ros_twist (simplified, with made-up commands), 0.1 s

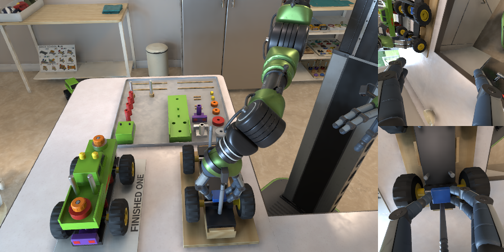R 644 8 1010, -2 0 -100, -81 58 1, 31, tips 0 -24 145, 12 24 146, -12 24 146. L 298 142 1100, 65 -24 -72, -68 25 -69, 126, tips 0 75 145, 12 -74 147, -12 -74 147. Base. Camera 965 287 1567, -49 -61 -63, -78 63 0

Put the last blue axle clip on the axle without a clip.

right_twist: {linear: {x: 0.003, y: 0.001, z: -0.021}, angular: {x: 0.00, y: 0.00, z: 0.00}}
right_gripper: {position: 0.016}
right_thumb: {thumb_x: 0.000, thumb_y: 0.000, thumb_z: 0.000}
right_index: {index_x: 0.000, index_y: 0.000, index_z: 0.000}
right_middle: {middle_x: 0.000, middle_y: 0.000, middle_z: 0.000}
left_twist: {linear: {x: 0.000, y: 0.000, z: 0.000}, angular: {x: 0.00, y: 0.00, z: 0.00}}
left_gripper: {position: 0.126}
left_thumb: {thumb_x: 0.000, thumb_y: 0.000, thumb_z: 0.000}
left_index: {index_x: 0.000, index_y: 0.000, index_z: 0.000}
left_middle: {middle_x: 0.000, middle_y: 0.000, middle_z: 0.000}
cmd_vel: {linear: {x: 0.000, y: 0.000}, angular: {z: 0.00}}
